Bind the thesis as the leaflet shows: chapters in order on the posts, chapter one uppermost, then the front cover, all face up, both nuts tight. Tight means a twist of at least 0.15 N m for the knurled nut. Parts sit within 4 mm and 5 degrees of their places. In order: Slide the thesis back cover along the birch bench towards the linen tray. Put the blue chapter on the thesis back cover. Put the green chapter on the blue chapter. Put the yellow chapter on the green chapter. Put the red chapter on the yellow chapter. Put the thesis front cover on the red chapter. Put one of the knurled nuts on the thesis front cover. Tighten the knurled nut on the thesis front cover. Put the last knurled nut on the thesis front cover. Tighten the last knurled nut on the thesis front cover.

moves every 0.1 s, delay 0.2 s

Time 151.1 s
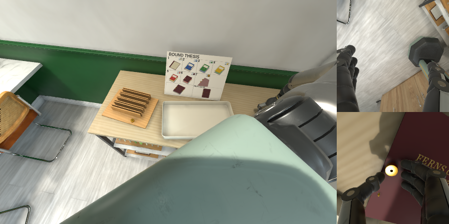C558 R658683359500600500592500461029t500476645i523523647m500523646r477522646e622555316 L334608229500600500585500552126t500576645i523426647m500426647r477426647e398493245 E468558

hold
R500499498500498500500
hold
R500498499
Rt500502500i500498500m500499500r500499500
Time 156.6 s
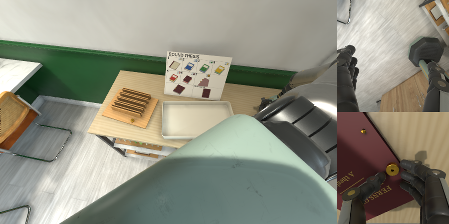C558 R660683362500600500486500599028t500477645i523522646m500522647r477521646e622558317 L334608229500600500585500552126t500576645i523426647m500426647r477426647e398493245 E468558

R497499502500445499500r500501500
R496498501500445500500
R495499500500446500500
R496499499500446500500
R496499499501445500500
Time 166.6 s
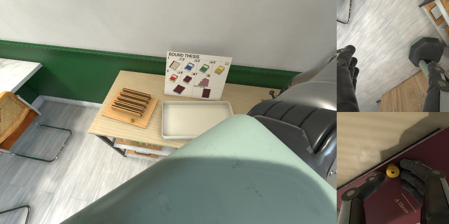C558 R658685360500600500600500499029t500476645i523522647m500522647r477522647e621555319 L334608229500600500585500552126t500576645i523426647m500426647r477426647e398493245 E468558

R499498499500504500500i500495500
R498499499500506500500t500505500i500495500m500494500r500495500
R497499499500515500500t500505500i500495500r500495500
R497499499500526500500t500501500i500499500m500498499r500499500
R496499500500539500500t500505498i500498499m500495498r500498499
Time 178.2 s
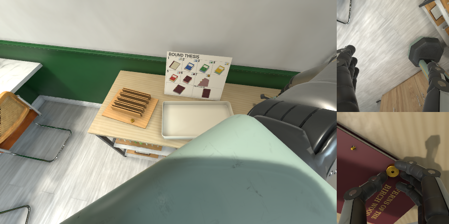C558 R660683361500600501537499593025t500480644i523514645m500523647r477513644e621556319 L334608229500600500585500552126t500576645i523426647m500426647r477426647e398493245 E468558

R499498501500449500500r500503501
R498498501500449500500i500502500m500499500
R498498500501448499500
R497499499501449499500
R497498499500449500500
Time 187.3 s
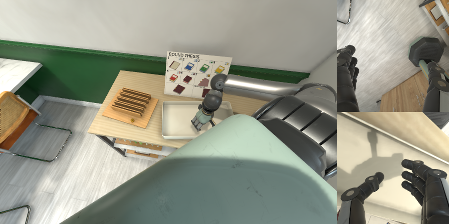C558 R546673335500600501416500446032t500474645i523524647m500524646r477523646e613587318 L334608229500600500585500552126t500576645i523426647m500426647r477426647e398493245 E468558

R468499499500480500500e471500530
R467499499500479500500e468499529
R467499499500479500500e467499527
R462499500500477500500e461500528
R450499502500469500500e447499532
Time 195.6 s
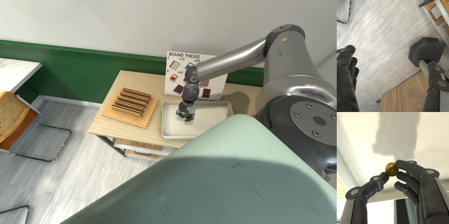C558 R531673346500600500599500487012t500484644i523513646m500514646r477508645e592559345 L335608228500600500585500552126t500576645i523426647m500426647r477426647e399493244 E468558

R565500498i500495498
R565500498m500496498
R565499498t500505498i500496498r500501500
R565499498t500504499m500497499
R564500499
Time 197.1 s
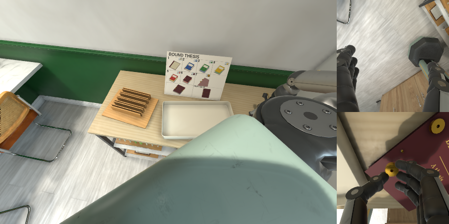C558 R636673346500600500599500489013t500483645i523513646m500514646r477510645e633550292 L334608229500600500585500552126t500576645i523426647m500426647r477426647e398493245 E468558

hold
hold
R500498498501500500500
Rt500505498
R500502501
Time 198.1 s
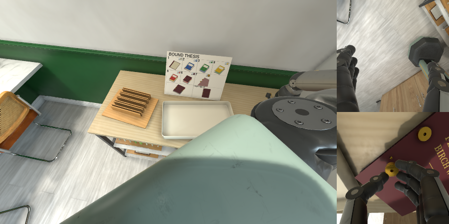C558 R640676348501600500599499489013t500483645i523513646m500514646r477509645e631548298 L334608229500600500585500552126t500576645i523426647m500426647r477426647e398493245 E468558

R500504499
hold
hold
hold
hold
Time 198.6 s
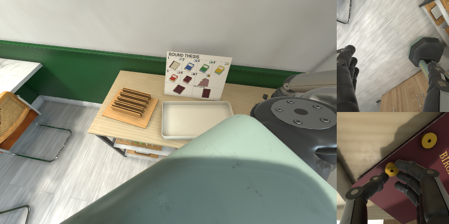C558 R641681350501600500599499488013t500483645i523513646m500514646r477509645e630551302 L334608229500600500585500552126t500576645i523426647m500426647r477426647e398493245 E468558

hold
R499499499
R498499499
hold
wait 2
R500500499
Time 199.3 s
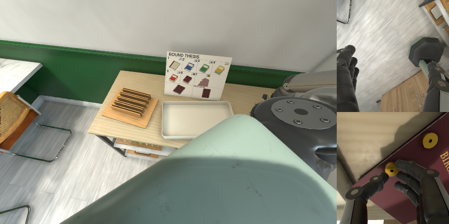C558 R640681350501600500599499488013t500483645i523513646m500514646r477509645e630551302 L334608229500600500585500552126t500576645i523426647m500426647r477426647e398493245 E468558

R500501498
R500501498
R500502499
R500503499
R500503499e497499506
hold
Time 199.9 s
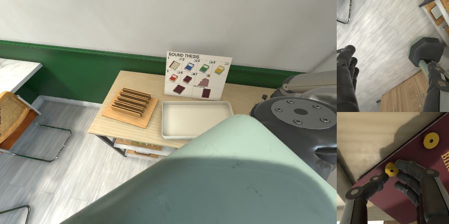C558 R640683350501600500599499489013t500483645i523513646m500514646r477509645e629551304 L334608229500600500585500552126t500576645i523426647m500426647r477426647e398493245 E468558

hold
hold
hold
hold
R499499500500502501500t500507498m500495498
R497499500500511501500t500508497m500494498r500499500
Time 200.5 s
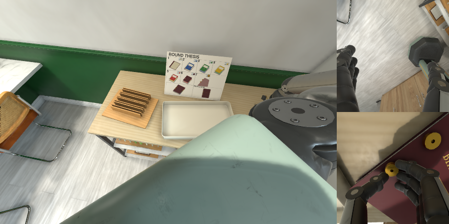C558 R640684350501600500599499488013t500483645i523513646m500514646r477509645e629551305 L334609229500600500585500552126t500576645i523426647m500426647r477426647e398493245 E468558

R496498501500523501500t500507498m500495498
R495499502500537501500m500494498
R494499504500549500500t500507497i500494498
R495499505500554500500
R496499505501555500500t500506498e501506498
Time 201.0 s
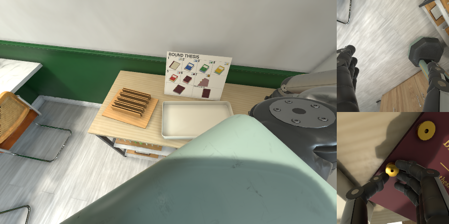C558 R639684351500600500585500448013t500484645i523513646m500514646r477508645e629552305 L334609229500600500585500552126t500576645i523426647m500426647r477426647e398493245 E468558

R498499505501556500500t500505498i500495498r500501500e501506496
R499499506500556500500e500507501
R500499505500556500500t500504499e499503504
R502499505500555500500t500505498i500494498
R503499504500555500500
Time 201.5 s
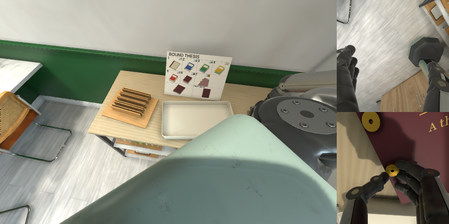C558 R638684353500600500507500400012t500484644i523514646m500514647r477509645e629554305 L334608229500600500585500552126t500576645i523426647m500426647r477426647e398493245 E468558

R504499503500556500500
R505499502500555500500
R505498501500555500500e499499503
R505498499500556500500e499497504
R505499498500555500500
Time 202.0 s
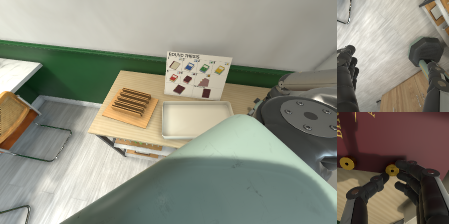C558 R639684355500600500417500444012t500484644i523514646m500514647r477509645e628555306 L334609229500600500585500552126t500576645i523426647m500426647r477426647e398493245 E468558

R505499497500555500500t500506498r500499500
R504498496500555500500
R504498494500555500500t500507498e501498500
R503499493500555501500
R501499493499555501500
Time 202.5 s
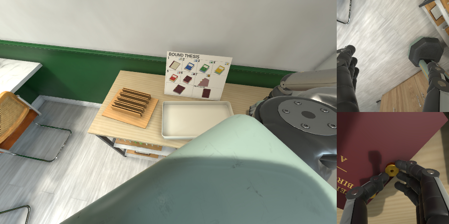C558 R642684355500600501416500554013t500484645i523513646m500514646r477509645e628554306 L334608229500600500585500552126t500576645i523426647m500426647r477426647e398493244 E468558

R500498493499555501500t500505498i500495499r500501500
R498499492500555500500t500504498i500496499m500495498
R497499492500555500500t500503499i500496499
R496499493499555501500m500495498r500501501e501499499
R495499494499555501500m500494498e500499500
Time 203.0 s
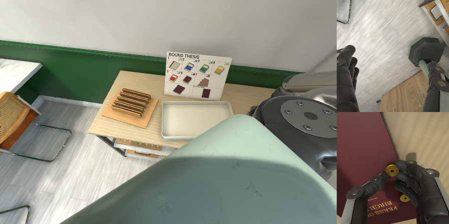C558 R643684353500600501494499600013t500484645i523514647m500515647r477509645e629555304 L334609229500600500585500552126t500576645i523426647m500426647r477426647e398494244 E468558

R494499495500555501500t500504499i500495498
R493499496500551501500
R494499497500532500500t500503499
R496499499500511500500i500496499m500495498
Rt500502499i500497499r500501500
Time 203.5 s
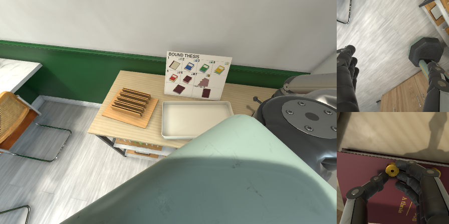C558 R642684351500600500586500552013t500484645i523514647m500515647r477510646e630555301 L334608229500600500585500552126t500576645i523426647m500426647r477426647e398493245 E468558

Rt500501499
Ri500498499m500497499
R497499500500498501500t500501500i500499500m500499500r500499500
R497499500500497501500t500500501i500501500m500501500r500499500
R498498500500495500500t500499500r500501500
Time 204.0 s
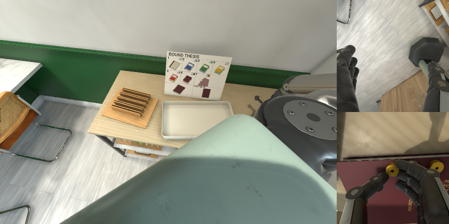C558 R642684351500600500588500548014t500483645i523514647m500515647r477511646e630555301 L334608229500600500585500552126t500576645i523426647m500426647r477426647e398493245 E468558

R499497501500492500500i500501500
R500497501500484500500t500499500i500501500m500500499r500502500
R501496502501474500500t500497500i500503500m500502500r500504500
R501496502501461500500t500493500i500506500m500506500r500509501
R501497502500451500500t500492500i500506500m500507500r500510501
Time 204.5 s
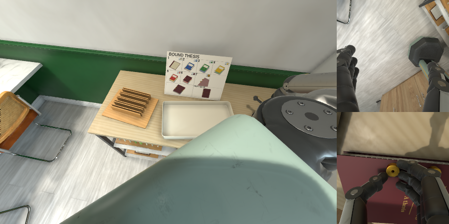C558 R642683352500600500573500569019t500481645i523517647m500518647r477512646e630554302 L334608229500600500585500552126t500576645i523426647m500426647r477426647e398493245 E468558

R501499503500446500500t500495500m500504500
R501499503501446500500t500499500m500501500
R500499503501446500500
R498499503500446499500m500499500e498502505
R497498503500446499500
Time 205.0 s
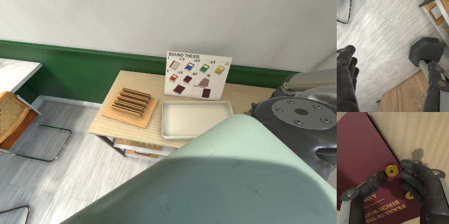C558 R642682354500600500482500598030t500475645i523522647m500523647r477522647e628552306 L334608229500600500585500552126t500576645i523426647m500426647r477426647e398493245 E468558

R497498502501446500500
R497499500500445500500
R496499501500446500500
R496499500500446500500
R496499499501447500500
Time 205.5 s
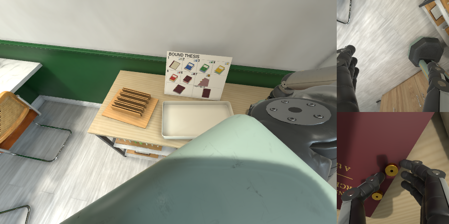C558 R641682355500600500406500534029t500476645i523523647m500522647r477522647e627551308 L334608229500600500585500552126t500576645i523426647m500426647r477426647e398493245 E468558

R496499498501446500500
R496498497501446499500
R496499497501445499500e501500499
R497499496500446500500
R498498496500446500500
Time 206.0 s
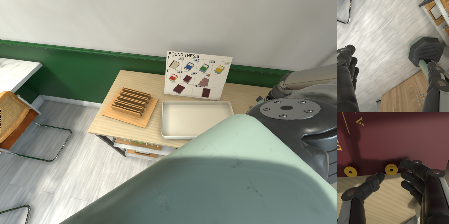C558 R639682355500600500416500446029t500476645i523523647m500522647r477522647e627550309 L334608229500600500585500552126t500576645i523426647m500426647r477426647e398493245 E468558

R499499495500446500500
R499499495501446500500
R499499495501445500500
R501498494500446499500
R501499495500446500500
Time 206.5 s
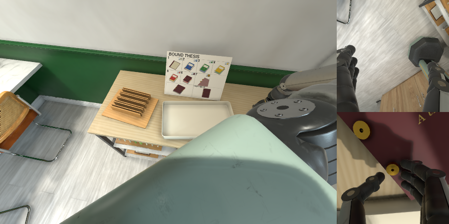C558 R638682353500600500504500400029t500476645i523523647m500522647r477522647e627548309 L334608229500600500585500552126t500576645i523426647m500426647r477426647e398493245 E468558

R502501496500446500500e501500499
R503502496501446500500
R503502497501445500500
R504502497500450500500
R502501499500468500500
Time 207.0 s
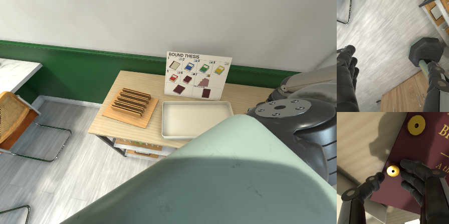C558 R639684351500600500592500462029t500476645i523523647m500522647r477522647e626548310 L334608229500600500585500552126t500576645i523426647m500426647r477426647e398493245 E468558

hold
hold
hold
R499499498500501500500t500504500i500495500m500496500r500496500
R499500497500502500500t500506500i500494500m500495500r500494500
R499500498500504500500i500494500m500495500
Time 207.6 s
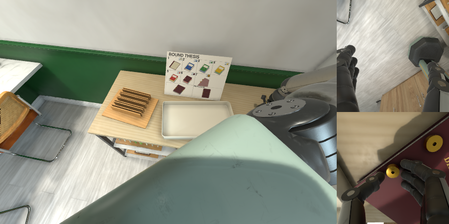C558 R640684351500600500599500489029t500476645i523522647m500522647r477522647e626548310 L334608229500600500585500552126t500576645i523426647m500426647r477426647e398493245 E468558

R499500499500507500500t500506500i500494500m500495500r500494500
R498499500500515500500t500502499i500498499m500499499r500498499
R497499500500526500500t500506498i500497499m500497499r500497499
R496499501500539500500t500510496i500495498m500494498r500496498
R496499501500548500500t500514494i500493497m500491497r500493497
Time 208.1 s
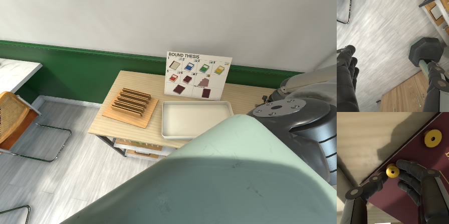C558 R640684351500600500597500475018t500482645i523515647m500518647r477515647e626548310 L334608229500600500585500552126t500576645i523426647m500426647r477426647e398493245 E468558

R497499502500552500500i500492497
R498499502500554500500t500512495i500491497m500490497r500495499
R499498503500553500500r500498500
R500498503500553500500e502505498
R501499503500554500500
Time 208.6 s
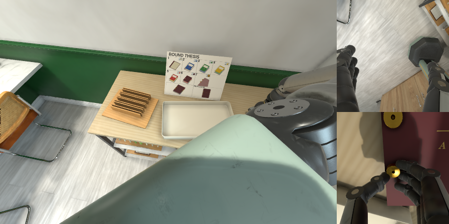C558 R638685352500600500542500409014t500486644i523514646m500517646r477508644e626549310 L334608229500600500585500552126t500576645i523426647m500426647r477426647e398493245 E468558

R502498502500554500500
R502498502500553500500
R503499501500553500500
R503498500500554500500
R503498499500553500500
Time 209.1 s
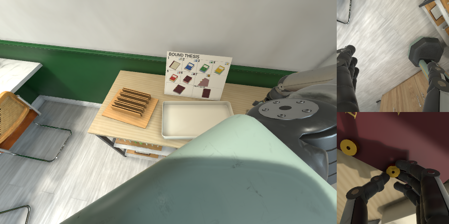C558 R638684355500600500445500416013t500485644i523514646m500516646r477507644e626551310 L334608229500600500585500552126t500576645i523426647m500426647r477426647e398493245 E468558

R504498498500554500500
R504498498500554500500
R503498497500553500500e502504498
R503498496500553501500
R502498495500554501500
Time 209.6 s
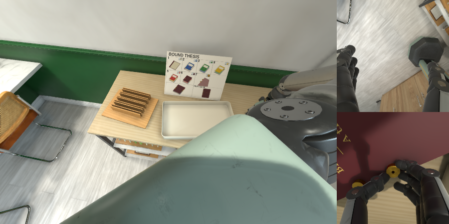C558 R641684355500600500401500513014t500485644i523514646m500516646r477507644e626552309 L334608229500600500585500552126t500576645i523426647m500426647r477426647e398493244 E468558

R501498495499553500500
R500498495499553500500
R500498494500554500500
R499498494500553500500e503502493 Le500500501
R498498495500553501500e504504493
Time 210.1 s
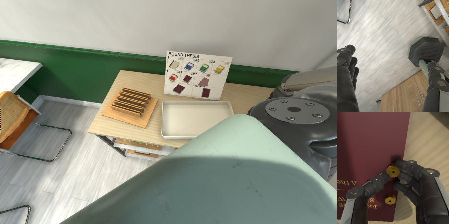C558 R643684354500600500459500591014t500485644i523514646m500516647r477507644e627552308 L334608229500600500585500552126t500576645i523426647m500426647r477426647e398493244 E468558

R497498495500553501500
R496498495500553500500
R495498496500554500500
R495498497500550500500t500510496
R496498498500531500500
